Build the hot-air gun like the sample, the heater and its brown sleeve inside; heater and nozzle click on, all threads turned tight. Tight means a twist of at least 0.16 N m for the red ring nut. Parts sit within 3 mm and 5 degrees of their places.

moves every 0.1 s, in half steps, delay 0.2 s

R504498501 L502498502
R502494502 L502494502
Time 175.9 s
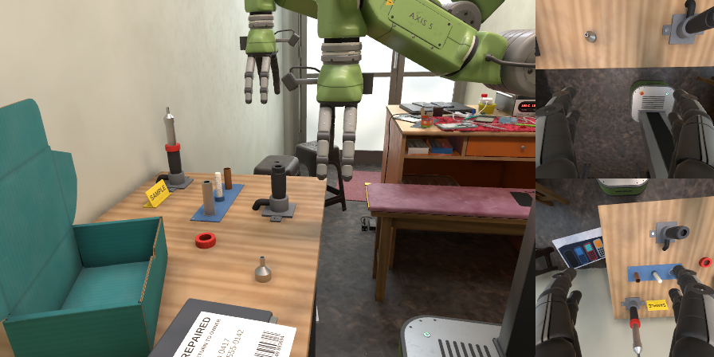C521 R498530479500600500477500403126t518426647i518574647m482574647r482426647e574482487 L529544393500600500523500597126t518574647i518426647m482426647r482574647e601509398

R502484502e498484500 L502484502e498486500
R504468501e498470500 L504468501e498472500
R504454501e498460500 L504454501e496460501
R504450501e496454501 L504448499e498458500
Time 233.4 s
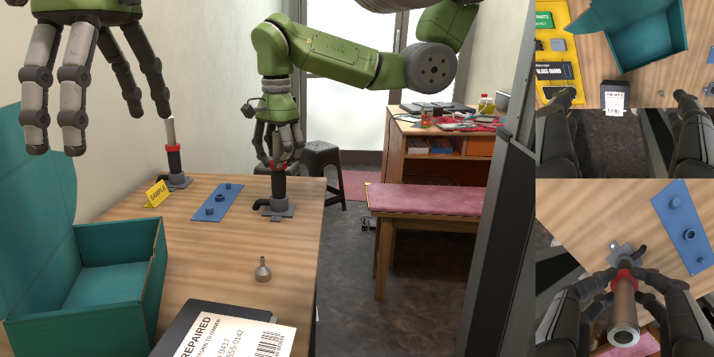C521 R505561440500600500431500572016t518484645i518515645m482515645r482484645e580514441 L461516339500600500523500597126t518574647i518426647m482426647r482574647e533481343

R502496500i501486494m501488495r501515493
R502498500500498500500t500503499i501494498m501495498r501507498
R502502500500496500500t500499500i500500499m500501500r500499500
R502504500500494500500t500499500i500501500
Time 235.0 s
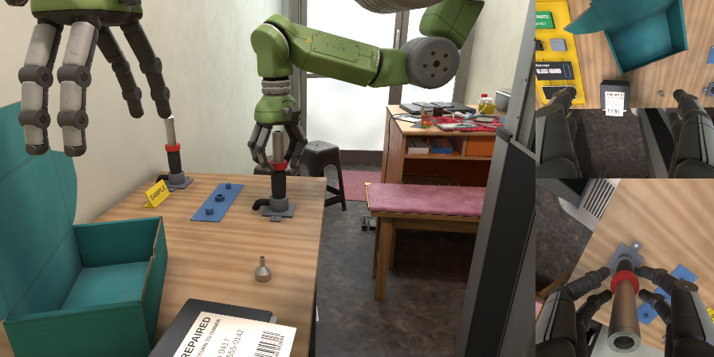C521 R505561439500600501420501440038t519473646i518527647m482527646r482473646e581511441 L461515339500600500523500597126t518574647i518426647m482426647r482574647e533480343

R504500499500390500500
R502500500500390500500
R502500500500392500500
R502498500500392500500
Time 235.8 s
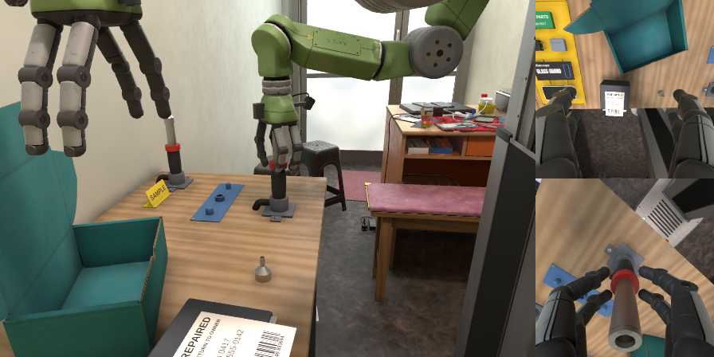C521 R505562440500600500564500423038t519473646i518527647m482527646r482473646e582506441 L461515339500600500523500597126t518574647i518426647m482426647r482574647e533480343

R502498500500390500500
R502498500500392502500
R502500500500392502500
R502500500500390500500
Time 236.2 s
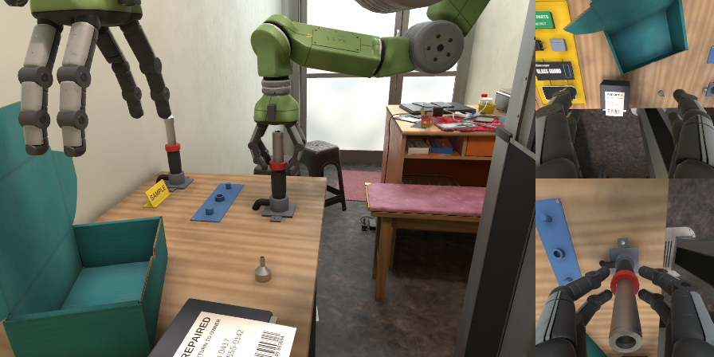C521 R505562439500600500600500505038t519473646i518527647m482527646r482473646e582504441 L461515339500600500523500597126t518574647i518426647m482426647r482574647e533480343

R502498500500390500500
R502498502500392500500
R502500502500392500500
R502500500500390500500
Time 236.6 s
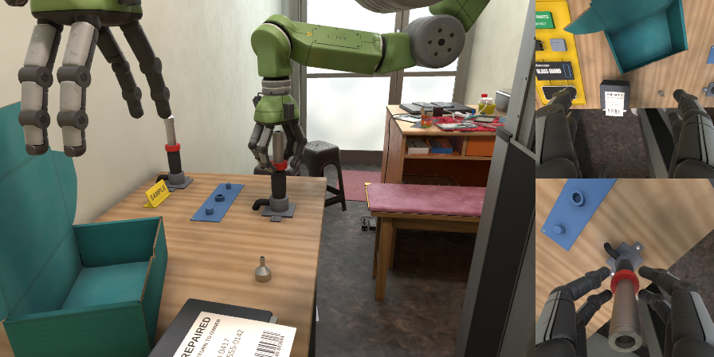C521 R505562440500600500564500577038t519473646i518527647m482527646r482473646e582501441 L461515339500600500523500597126t518574647i518426647m482426647r482574647e533480343

R502498500500392500500
R502498500498424502500
R502500500498466500500
R502500502500492500500
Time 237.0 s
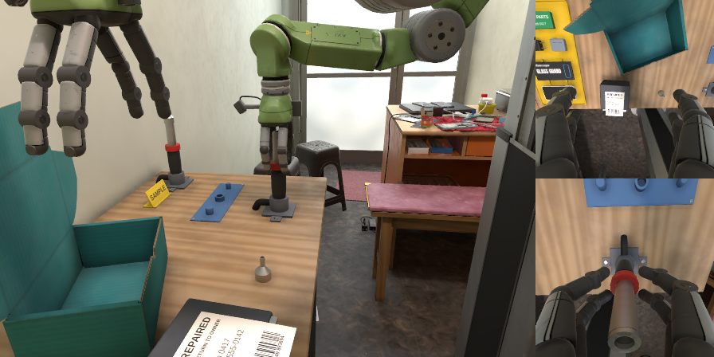C521 R505562439500600500508500600038t519473646i518527647m482527646r482473646e582499441 L461515339500600500523500597126t518574647i518426647m482426647r482574647e533480343

hold
R502498500
hold
Rt500503500i500496500m500497500r500504500
R502500500500504500500t500509500i500491500m500491500r500509500
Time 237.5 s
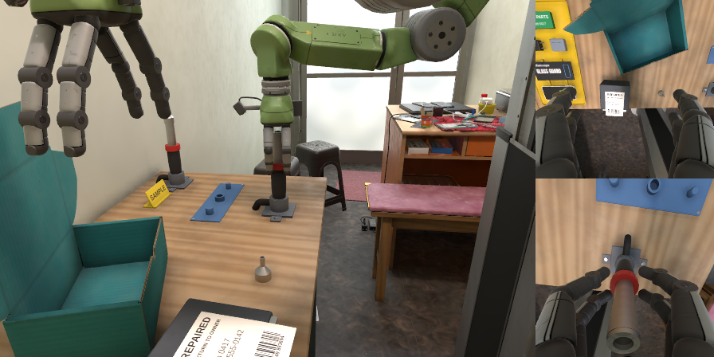C521 R505562439501600500504500600038t519473646i518527647m482527646r482473646e582499441 L461516339500600500523500597126t518574647i518426647m482426647r482574647e533480343

R502500500500508500500t500511500i500489500m500489500r500511500
R502498500500508500500t500502499i500496499m500497499r500504499
R502498502500506500500t500506498i500489497m500490497r500511497
R502500502500506502500t500511496i500483493m500484494r500517493
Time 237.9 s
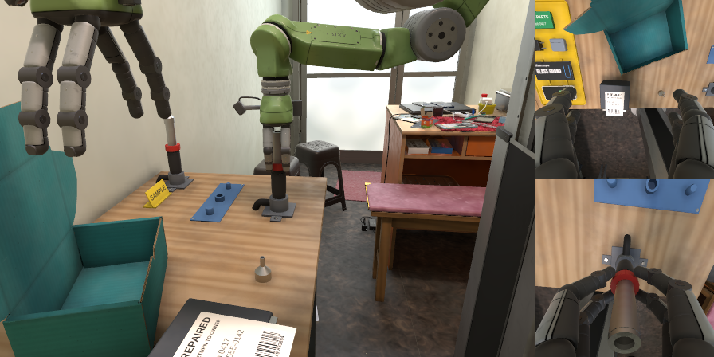C521 R505562439501600500509500600022t519481646i518519647m482520646r482481646e582499441 L461515339500600500523500597126t518574647i518426647m482426647r482574647e533480343

R502498500500510502500t500510497i500485494m500486495r500516494
R502498500500520500500t500506498i500489496m500490497r500513495
R502498500500536500500i500489496
R502498500500562500500
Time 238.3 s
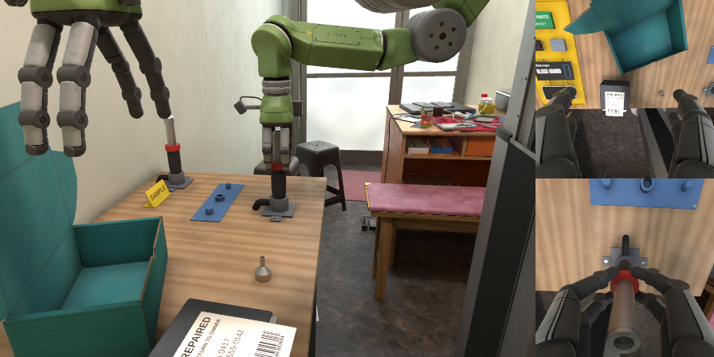C521 R505562440500600500517500598016t519484645i518516646m482517645r482483646e582499441 L461515339500600500523500597126t518574647i518426647m482426647r482574647e533480343

R502498500500586500500
R502498500500600500500t499506498i500488496m500490497r500513495
R502498500500606500500t499507497i500486494m500488495r500515494
R502498500500610500500t499509496i500484493m500486494r500517493
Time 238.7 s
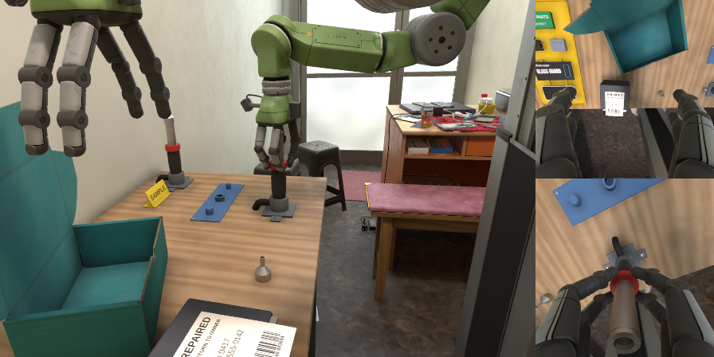C521 R505562439500600500569500572016t519484645i518516646m482517645r482483646e582502441 L461515339500600500523500597126t518574647i518426647m482426647r482574647e533480343

R502498500500610500500i500483493m500485494r500518492
R502498500500610500500
R500498500500610500500
R502498500500610500500r500517493
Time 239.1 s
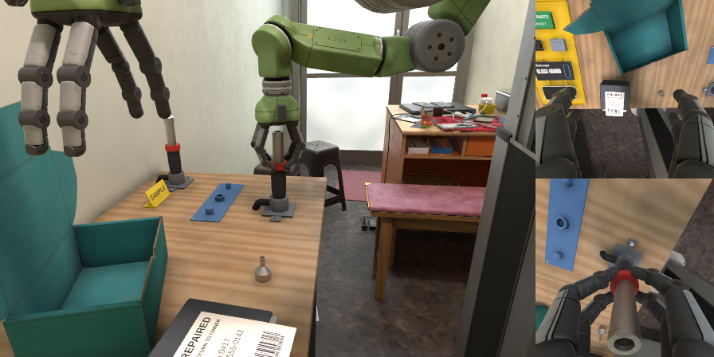C521 R505562439500600500599500489015t519485645i518516645m482516645r482483646e582505441 L461515339500600500523500597126t518574647i518426647m482426647r482574647e533480343

R502498500500610500500
R500498500500608500500
R500498500500608500500
R500498500500610500500
